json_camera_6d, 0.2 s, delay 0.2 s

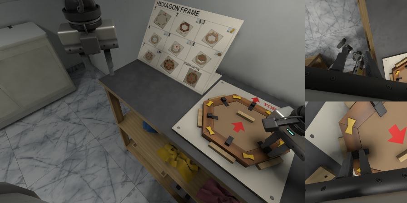R 332 134 402, 0 66 75, -27 -72 64, 15. L -137 -80 386, 0 67 75, 96 -20 18, 38. Base. Camera 446, 0 -67 -74
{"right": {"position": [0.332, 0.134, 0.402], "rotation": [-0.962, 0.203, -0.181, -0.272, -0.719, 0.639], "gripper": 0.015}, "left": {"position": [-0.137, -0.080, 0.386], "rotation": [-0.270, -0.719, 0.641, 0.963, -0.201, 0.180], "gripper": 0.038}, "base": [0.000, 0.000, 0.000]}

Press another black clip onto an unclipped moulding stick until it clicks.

{"right": {"position": [0.332, 0.142, 0.411], "rotation": [-0.962, 0.201, -0.183, -0.272, -0.714, 0.645], "gripper": 0.000}, "left": {"position": [-0.137, -0.080, 0.386], "rotation": [-0.270, -0.719, 0.641, 0.963, -0.201, 0.181], "gripper": 0.038}, "base": [0.000, 0.000, 0.000]}
